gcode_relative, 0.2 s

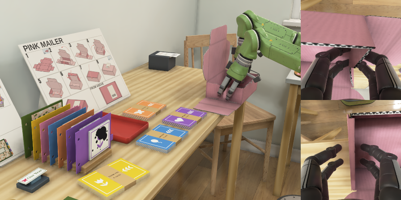R 457 -125 822, 1 0 -100, 7 100 0, 38, tips 19 -26 146, 18 28 147, -18 28 147, -18 -26 146. L 467 90 804, 38 -2 -92, 1 100 -1, 0, tips 17 7 144, 18 -6 144, -18 -5 143, -18 7 144. Base. Camera 124 1471 1278, 41 -84 -34, -89 -45 2

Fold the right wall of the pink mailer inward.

T1 G91 G1 X0.9 Y0.9 Z23.7 A0.3 B0.5 C0.5 S35.3
T1 M100 (thumb) 0.0 0.2 0.2
T1 M100 (middle) 0.0 -1.4 0.2
T1 M100 (ring) 0.0 1.3 -0.1
